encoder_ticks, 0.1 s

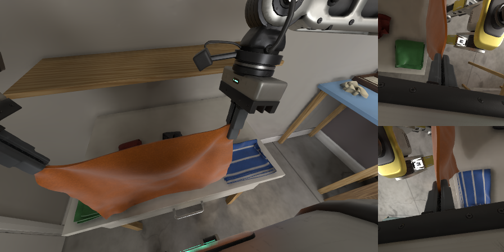R joints 115 56 -97 129 -54 86 -15, 269 -152 1120, -24 17 -96, 97 -1 -25, 3. L joints 81 69 -57 127 125 -100 -22, 276 203 1137, -23 -34 -91, -97 1 24, 3. Torso joints 474. Base. Head -14 49. Camera 116 -19 1344, 64 -16 -75, -25 -97 0
3356,2682,944,3520,1431,3030,1873,3,2966,2832,1400,3497,3467,915,1793,3,474,0,0,2048,1886,2601

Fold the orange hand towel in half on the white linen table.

3356,2682,944,3520,1432,3031,1872,0,2966,2832,1399,3496,3467,914,1793,3,474,0,0,2048,1886,2601
